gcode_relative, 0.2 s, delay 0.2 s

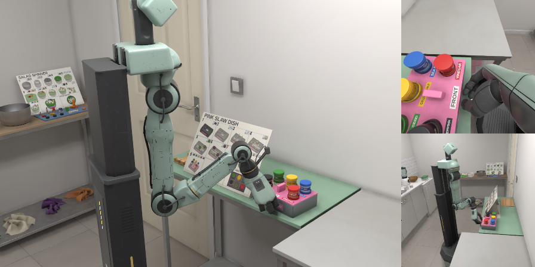R 451 -108 34, 42 42 -80, 0 -89 -47, 10, tips 20 43 147, 30 71 149, 8 73 149, -13 48 78. Base. Camera -447 -1449 891, 39 86 -33, 90 -43 -4

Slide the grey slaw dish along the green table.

G91 G1 X14.5 Y3.0 Z-0.3 A0.0 B0.0 C0.0 S23.0
M100 (index) 0.0 0.9 0.1
